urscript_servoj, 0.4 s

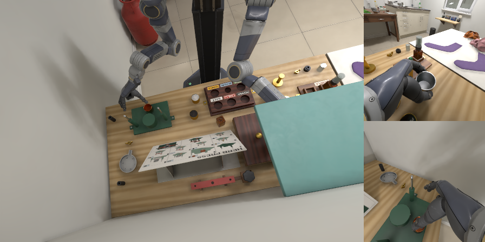R joints 91 0 -72 125 -15 -82 57, 422 -353 138, 42 14 -90, 33 -95 0, 96, tips 15 -12 123, 24 106 124, 7 106 125, -10 40 66, -21 39 59. L joints -10 43 58 64 -90 -84 143, 433 536 81, 20 67 -72, 96 -28 0, 50, tips 15 -15 124, 24 -79 125, 6 -81 125, -10 -43 56, -22 -42 51. Torso joints 609. Base. Camera 777 54 999, -30 -17 -94, -8 98 -16
servoj([1.5940, -0.0045, -1.2540, 2.1782, -0.2572, -1.4385, 0.9893]) # right
rq_move(0) # right
set_thumb([0.015, -0.012, 0.123]) # right
set_index([0.024, 0.106, 0.124]) # right
set_middle([0.007, 0.106, 0.125]) # right
set_ring([-0.010, 0.040, 0.066]) # right
set_little([-0.021, 0.039, 0.059]) # right
servoj([-0.1812, 0.7538, 1.0090, 1.1160, -1.5678, -1.4596, 2.4996]) # left
rq_move(122) # left
set_thumb([0.015, -0.015, 0.124]) # left
set_index([0.024, -0.079, 0.125]) # left
set_middle([0.006, -0.081, 0.125]) # left
set_ring([-0.010, -0.043, 0.056]) # left
set_little([-0.022, -0.042, 0.051]) # left
set_torso([0.609])
set_base([0.000, 0.000, 0.0000])

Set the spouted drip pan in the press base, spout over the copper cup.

servoj([1.2649, 0.4298, -1.0516, 2.0856, -0.0122, -1.6334, 1.1945]) # right
set_little([-0.021, 0.039, 0.060]) # right
servoj([-0.3654, 0.6858, 1.0332, 1.2364, -1.5281, -1.5380, 2.5004]) # left
rq_move(161) # left
set_thumb([0.018, -0.044, 0.118]) # left
set_index([0.023, -0.064, 0.123]) # left
set_middle([0.006, -0.065, 0.121]) # left
set_ring([-0.010, -0.043, 0.055]) # left
set_little([-0.021, -0.042, 0.051]) # left
